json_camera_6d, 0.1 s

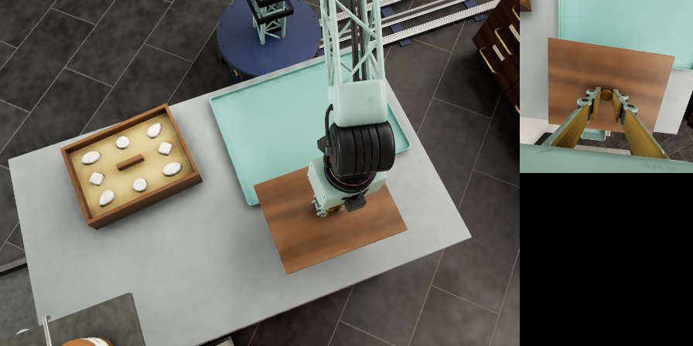R 163 73 980, 2 34 94, 94 -33 9, 28. Camera 1083, -2 -33 -94
{"arm": {"position": [0.163, 0.073, 0.980], "rotation": [-0.338, -0.884, 0.323, 0.941, -0.326, 0.094], "gripper": 0.028}}

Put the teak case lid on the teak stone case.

{"arm": {"position": [0.107, 0.058, 0.983], "rotation": [-0.347, -0.885, 0.311, 0.938, -0.332, 0.099], "gripper": 0.000}}
